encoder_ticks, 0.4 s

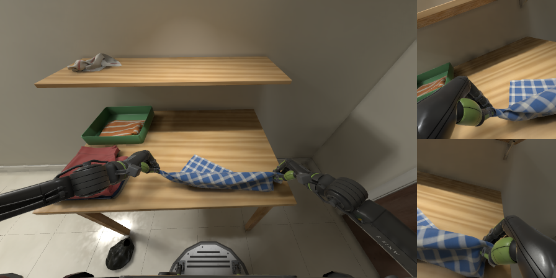R joints -24 57 7 133 -140 48 -128, 388 -272 98, 18 40 -90, 98 -14 14, 0, tips 13 41 125, 20 53 126, 4 54 126, -12 47 121, -28 49 109. L joints 51 79 -74 138 27 -46 86, 397 203 134, 15 -35 -92, -99 0 -16, 0, tips 15 -41 125, 17 -51 126, 4 -46 125, -13 -47 122, -27 -49 110. Torso joints 395. Base. Head 0 46. Camera 101 0 605, 70 0 -72, 0 -100 0
1780,2700,2131,3559,460,2594,590,0,13,41,125,20,53,126,4,54,126,-12,47,121,-28,49,109,2632,2943,1205,3621,2356,1522,3023,0,15,-41,125,17,-51,126,4,-46,125,-13,-47,122,-27,-49,110,395,0,0,2048,2047,2570

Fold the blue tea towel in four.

1709,2667,2142,3556,434,2560,564,0,18,65,114,20,37,120,5,46,122,-12,47,121,-28,50,109,2585,2953,1187,3634,2289,1532,3063,0,18,-65,114,19,-37,120,5,-40,122,-13,-48,122,-27,-50,109,395,0,0,2048,2047,2570
